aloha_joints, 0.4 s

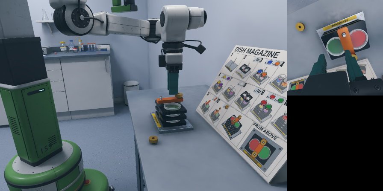R joints -72 82 88 120 -85 -96 104, 677 76 141, 0 0 -100, -48 88 0, 44. Torso joints 403. Base. Camera 922 -524 333, -49 81 -31, 86 50 -4
[-1.257, 1.431, 1.529, 2.101, -1.477, -1.678, 1.809, 0.47, 0.403, 0.000, 0.000, 0.000]

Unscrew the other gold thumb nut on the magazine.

[-1.344, 1.425, 1.489, 2.053, -1.480, -1.712, 2.598, 0.47, 0.403, 0.000, 0.000, 0.000]
